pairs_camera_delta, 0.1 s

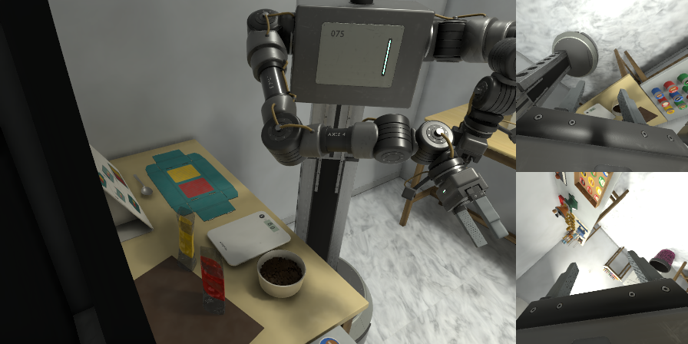R 426 118 686, 35 86 -38, 20 33 92, 90. L 468 5 903, -18 79 58, -38 49 -78, 60. Base. Camera 808, 3 -84 -54

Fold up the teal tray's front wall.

R: position x=-1 y=-1 z=+0 | L: position x=+0 y=+0 z=+0 | base forward=+0 left=+0 turn_left=-6.4
